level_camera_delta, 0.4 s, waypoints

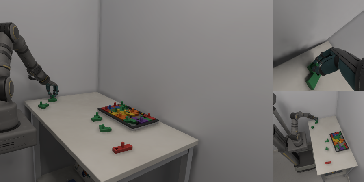R -508 405 1321, 5 100 7, 59 -8 81, 6, tips 13 29 104, 20 48 105, 6 48 105. Base. Camera 435, 2 25 97, 100 -7 0

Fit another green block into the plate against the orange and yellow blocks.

R500483501500500500494t500506498i499497499m500497499 B500500500
